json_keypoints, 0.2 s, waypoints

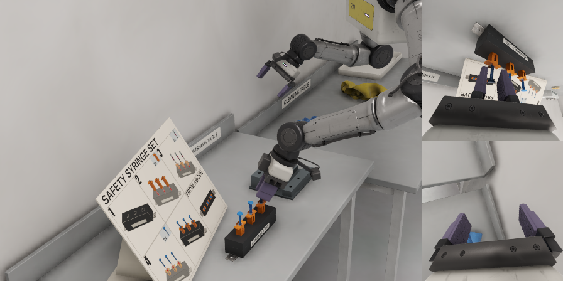R 314 -238 151, 67 0 -74, 58 -62 52, 94. L 462 413 105, 45 -7 -89, 16 99 1, 22. Base. Camera 682 1614 837, -7 -90 -43, -99 10 -5
{"right": {"points": [234.0, -238.4, 240.4, 280.8, -202.5, 121.4, 347.5, -273.4, 180.9]}, "left": {"points": [407.8, 420.8, 211.5, 465.1, 433.6, 104.8, 458.5, 392.0, 104.6]}, "base": [0.0, 0.0, 0.000]}

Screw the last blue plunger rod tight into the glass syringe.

{"right": {"points": [234.1, -238.6, 240.5, 280.9, -202.7, 121.5, 347.6, -273.6, 180.9]}, "left": {"points": [449.1, 408.8, 226.3, 464.4, 431.3, 107.6, 469.6, 389.4, 107.8]}, "base": [-0.1, 0.0, 0.000]}
